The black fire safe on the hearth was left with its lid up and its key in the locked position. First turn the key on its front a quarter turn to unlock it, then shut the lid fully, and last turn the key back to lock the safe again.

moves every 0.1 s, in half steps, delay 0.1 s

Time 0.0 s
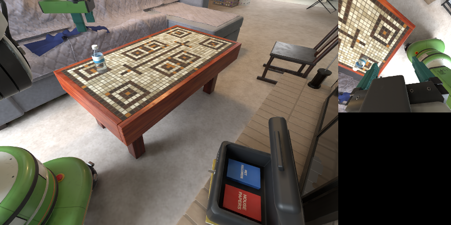C546 R424550408500600500507500400094e357504361

hold
R506504492497496500500
R513512479494488500500
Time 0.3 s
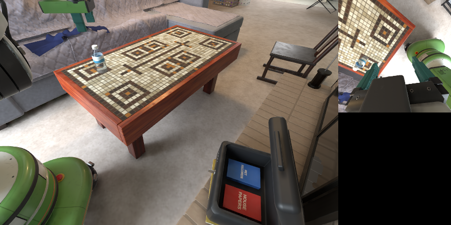C546 R424550408500600500507500400094e357504361

R524524461489480500500
R536532444484472501500e507504510
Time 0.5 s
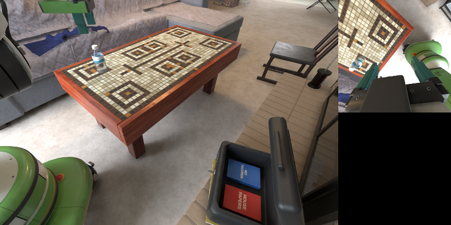C546 R426552405500600497513497401094e358505362

R544538436482468501500e511504514
R544540433480466499500e508512514
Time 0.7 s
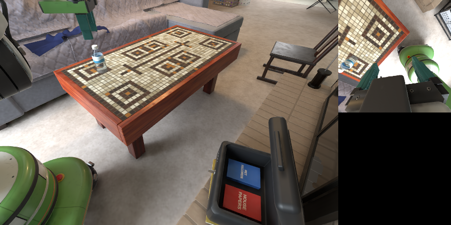C546 R430556398500600491524491403094e358506363

R546542435480466497500e507522516
R549542435480468497500e508524517
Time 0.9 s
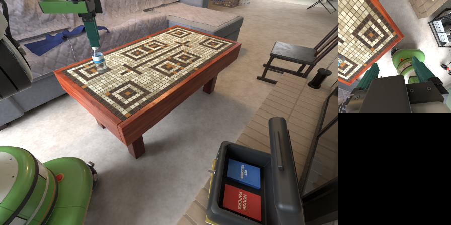C546 R435560392502599484536484408094e359506364

R550542434477468497500e509526519
R552542432477468497500e507530519
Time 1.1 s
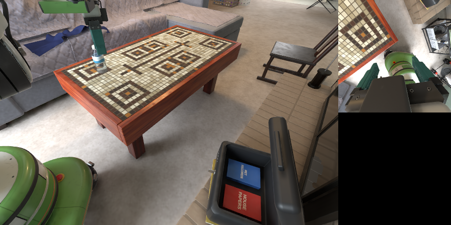C546 R440565385506597477546477414094e360509366

R553542434477468497500e508534520
R554544435476468495500e511538520
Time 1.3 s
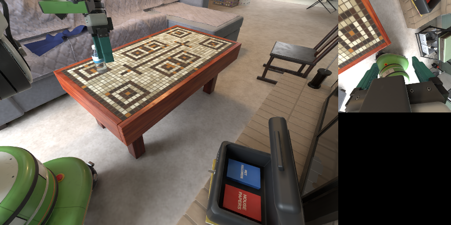C546 R447570376511594469557468424094e362513370

R556546437478468494500e509544519
R557546435478470494500e509548519
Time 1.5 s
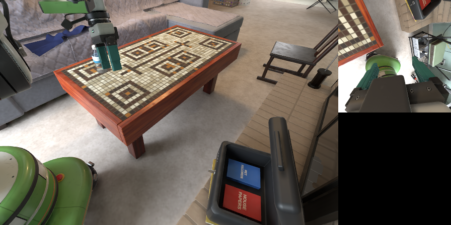C546 R452574371515592464563463432094e363515371

R558548437475470494500e514554520
R560548438475470494500e512558519
